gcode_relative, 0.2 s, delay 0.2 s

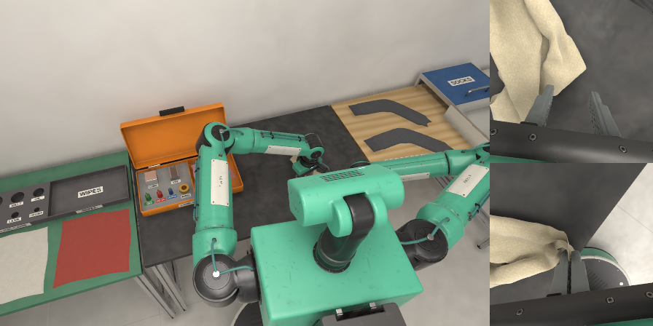R 408 -296 43, 11 -9 -99, -62 -79 0, 2. L 516 -134 69, 1 1 -100, -38 93 0, 46. Base. Camera -169 224 1142, 60 -10 -79, -17 -98 0

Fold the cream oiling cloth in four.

T1 G91 G1 X0.0 Y0.0 Z0.0 A0.0 B0.0 C0.0 S0.4
T2 G91 G1 X2.6 Y-2.6 Z-6.7 A0.0 B0.0 C-8.3 S40.3
